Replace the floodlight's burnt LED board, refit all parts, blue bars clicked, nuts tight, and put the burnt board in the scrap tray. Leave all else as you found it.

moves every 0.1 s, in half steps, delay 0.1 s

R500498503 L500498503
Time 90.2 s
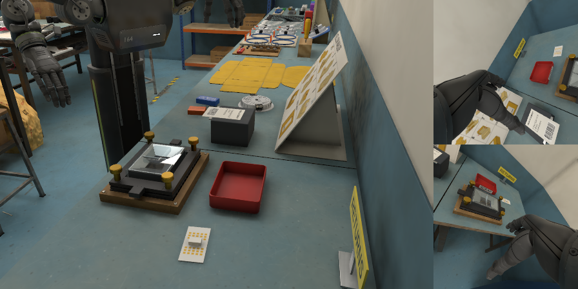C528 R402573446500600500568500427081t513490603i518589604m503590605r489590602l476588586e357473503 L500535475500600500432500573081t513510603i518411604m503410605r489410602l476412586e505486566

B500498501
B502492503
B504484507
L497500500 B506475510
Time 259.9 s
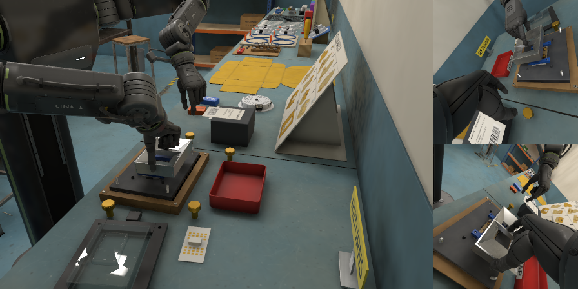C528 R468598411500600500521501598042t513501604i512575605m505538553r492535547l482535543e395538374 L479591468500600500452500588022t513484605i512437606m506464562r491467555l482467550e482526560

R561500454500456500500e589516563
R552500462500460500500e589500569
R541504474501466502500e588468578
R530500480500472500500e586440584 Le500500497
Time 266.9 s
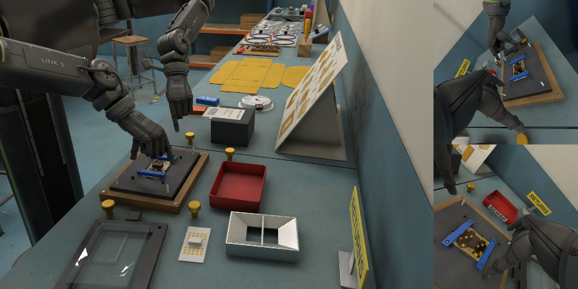C528 R460598415501600500596499472057t512492604i512586605m505536562r492534555l482533550e388524371 L471594456500600500485500599057t512508604i512414605m506464562r491467555l482467550e485525547

R494504505
hold
hold
hold
L491508476500516500500
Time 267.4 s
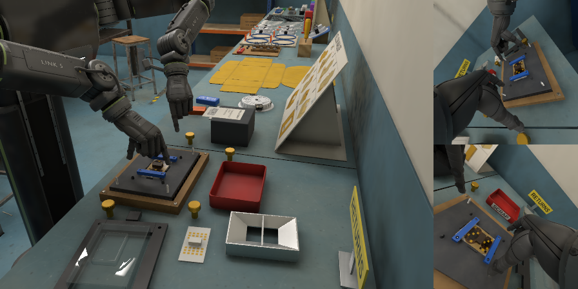C528 R458599416500600500596500472057t512492604i512586605m505536562r492534555l482533550e388525371 L471595456500600500485500599057t512508604i512414605m506464562r491467555l482467550e485524547

R500502500 L485518450500532500500
R500518500 L476530424500552500500
R500536500 L472534414500562500500
R498542501 L473534418497556500500
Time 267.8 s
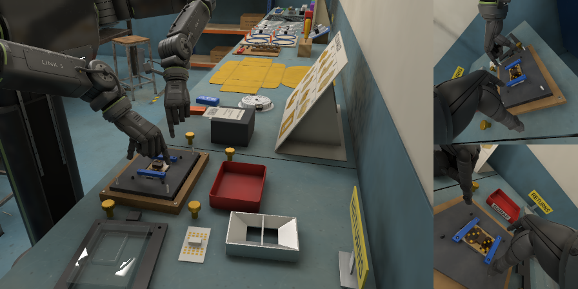C528 R459600416500600500596500472057t512492604i512586605m505536562r492534555l482533550e389526371 L469597450500600501500499600057t512508604i512414605m506464562r491467555l482467550e487524539

R498538501e515518506 L478532433497542500500
R498528501e512512505 L485532457497524500500
R500520503e507510502 L491530479
L496520495
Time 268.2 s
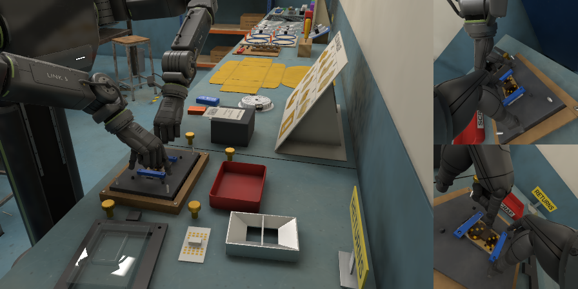C528 R459607416500600500596500472057t512492604i512586605m505536562r492534555l482533550e391529372 L465603437500600501527500596057t512508604i512414605m506464562r491467555l482467550e487526524

hold
R498500501
L498500501
hold
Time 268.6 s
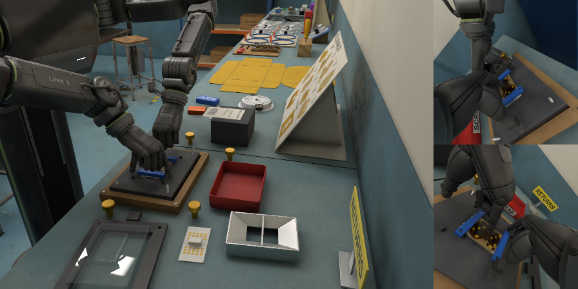C528 R459608416500600500596500472057t512492604i512586605m505536562r492534555l482533550e391531372 L465606437500600500528500596057t512508604i512414605m506464562r491467555l482467550e487528523

hold
R498500501t500506501i500494501 L498504501
L498508501
Rt500505500i500495500 L498514501
R498500501t500503500i500496500 L498516501
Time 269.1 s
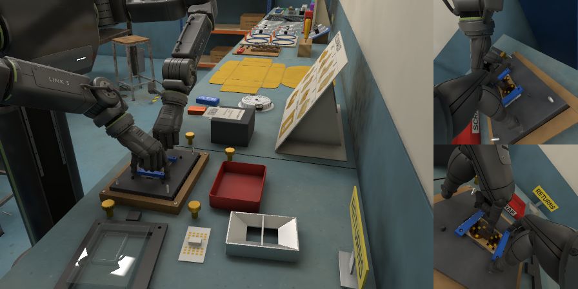C528 R459609416500600500596500472048t513497605i512581606m505536562r492534555l482533550e391531372 L465607437500600500528500596057t512508604i512414605m506464562r491467555l482467550e487528523

Rt500503500i500497500 L497518503
Rt500504500i500501500 L498520501
Ri500501500 L498520501i501500500
Rt500503500
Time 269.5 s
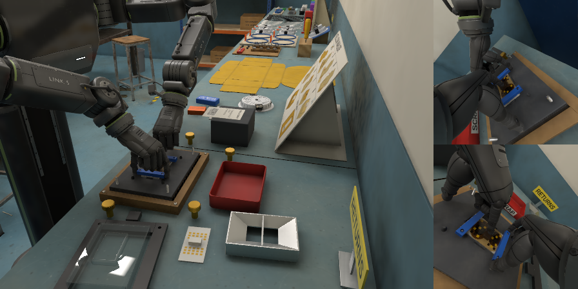C528 R459609416500600500596500472044t513501605i512580605m505536562r492534555l482533550e391531372 L465607437500600497528503596058t512508604i511412604m506464562r491467555l482467550e487530524

Rt500506501i500491501 Li502501501
Rt501523499i502474500m500500498r500500498l500500498
Rt503539493i504459494m500500497l501500498 Li502502501
Rt503543491i504457492r500500497
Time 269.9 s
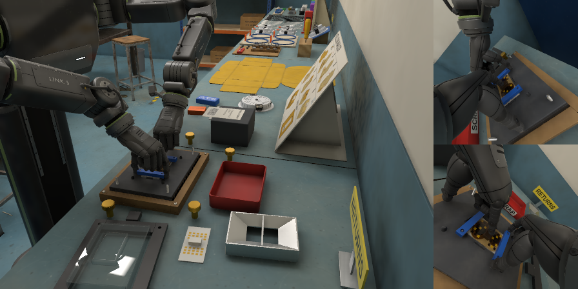C528 R459609416500600500596500472041t513503605i513577606m505536560r492534554l482533548e391531372 L465608437499600497528503596058t512508604i512411604m506464562r491467555l482467550e487530524

R499496498i503458491m500500497l501501498 Li502504502
R500494500m500500497r500500498
R500492500i504457491r500500498l500500498 Li503505502
R499490498m500500497r500500498l500500498
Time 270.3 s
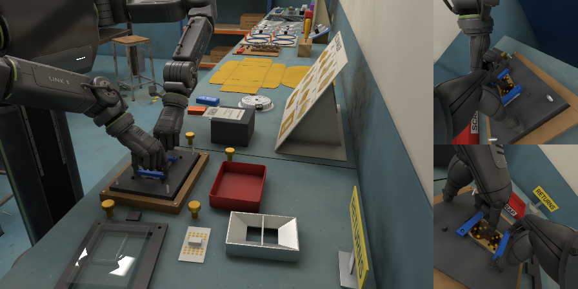C528 R459608417500600500596500472041t512503605i510577605m505536557r492534551l482534546e391531372 L465608437499600496528504596058t512508604i512411604m506464562r491467555l482467550e487530524

R497488497 Li502506502
Rm500500498r500500498l500500498 Li502506502
R499488498 Li502507502
R499494498t502542490m500501498r500501498l500501498
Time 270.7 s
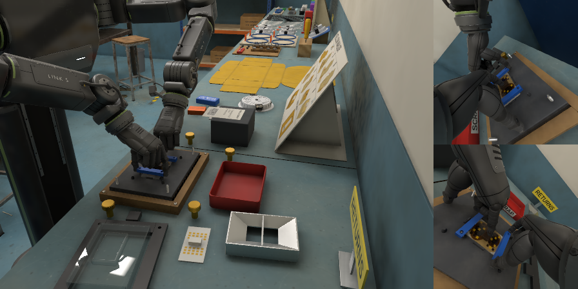C528 R459607416500600500596500472040t513504605i510577605m505536555r492534549l482533544e390530372 L465608436499600496528504596058t512508604i513411604m506464562r491467555l482467550e487530524

hold
R500496500 Li502508503
hold
R500496500t501542490r500501499l500501500
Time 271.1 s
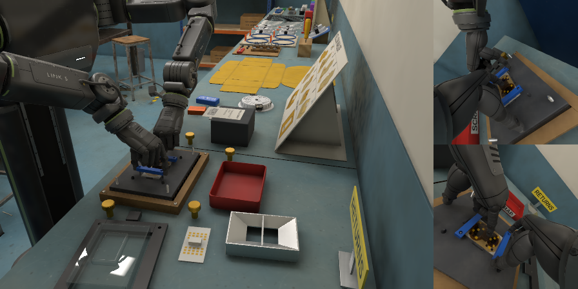C528 R459606416500600500596500472041t513504605i510577605m505537553r492535548l482534543e390530372 L465608436499600496528504596058t512508604i513412604m506464562r491467555l482467550e487530524

Li502508503
R499496498
hold
R499496498 Li502508502
Rt501542490i507457491r499501500
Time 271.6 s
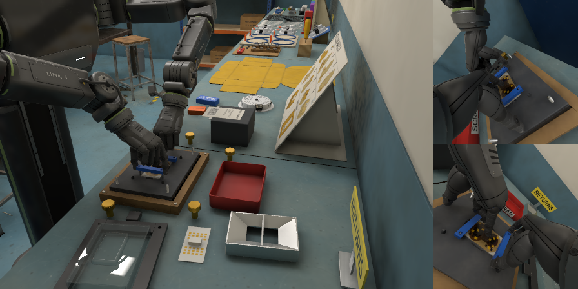C528 R459606416500600500596500472041t512504605i510577605m505537553r492535547l482535543e390529372 L465607436499600496528504596057t512508604i513413605m506464562r491467555l482467550e487530524

R500496500
R500494500
R500492500
R500488500
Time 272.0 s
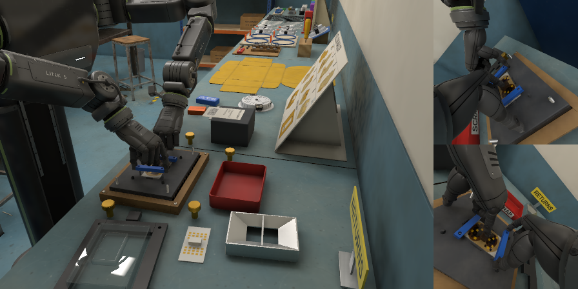C528 R459605416500600500596500472040t507504605i517577606m505537553r491536547l482535543e390529371 L465607436499600496528504596057t512508604i513414605m506464562r491467555l482467550e487530524

R500486500t509541491
hold
R500492500t511541491
hold
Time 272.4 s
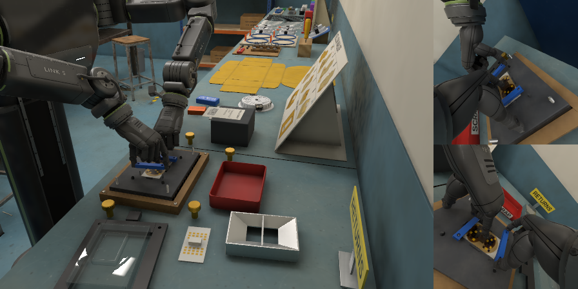C528 R459603416500600500596500472040t507504605i517577606m505537553r491536547l482535543e390528371 L465607436499600496528504596057t512508604i513414605m506464562r491467555l482467550e487530524

Rt510542491
Li502506502
hold
hold
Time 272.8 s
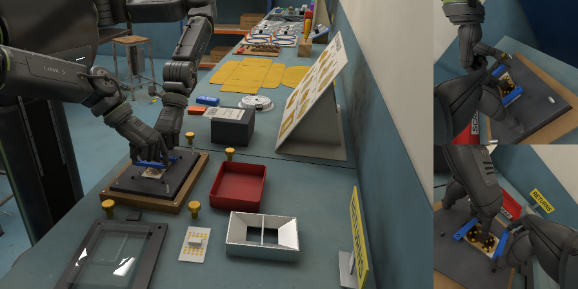C528 R459603416500600500596500472041t514503605i516577606m505537553r491536547l482535543e389527371 L465607436499600496528504596057t512508604i513414605m506464562r491467555l482467550e487530524

hold
hold
R500502500
Li502508502
hold
